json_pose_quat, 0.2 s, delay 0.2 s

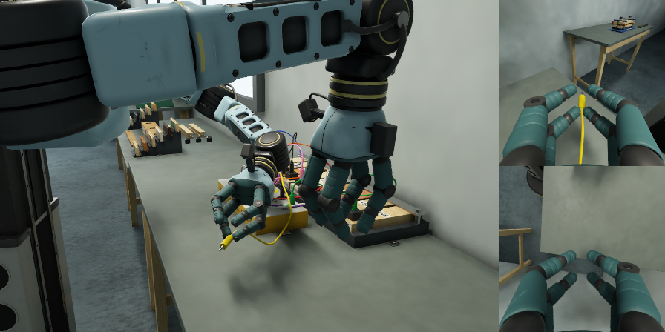R 438 -366 227, -4 8 -100, 91 42 0, 14, tips 19 -15 131, 19 15 131, -19 15 131, -19 -15 131. L 315 -146 128, -45 -81 -38, -87 49 0, 14, tips 19 15 131, 19 -15 131, -19 -9 130, -19 9 130. Base. Camera 289 -811 419, 9 96 -27, 100 -9 -2
{"right": {"position": [0.438, -0.366, 0.227], "rotation": [0.037, -0.537, -0.843, -0.024], "gripper": 0.014, "thumb": [0.019, -0.015, 0.131], "index": [0.019, 0.015, 0.131], "middle": [-0.019, 0.015, 0.131], "ring": [-0.019, -0.015, 0.131]}, "left": {"position": [0.315, -0.146, 0.128], "rotation": [0.481, 0.421, -0.715, 0.283], "gripper": 0.014, "thumb": [0.019, 0.015, 0.131], "index": [0.019, -0.015, 0.131], "middle": [-0.019, -0.009, 0.130], "ring": [-0.019, 0.009, 0.130]}, "base": [0.000, 0.000, 0.000]}

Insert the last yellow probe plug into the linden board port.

{"right": {"position": [0.437, -0.366, 0.227], "rotation": [0.036, -0.537, -0.843, -0.024], "thumb": [0.019, -0.015, 0.132]}, "left": {"position": [0.336, -0.059, 0.218], "rotation": [0.404, 0.354, -0.825, 0.174], "gripper": 0.013, "thumb": [0.019, 0.015, 0.132], "middle": [-0.021, 0.000, 0.126], "ring": [-0.021, -0.001, 0.126]}}
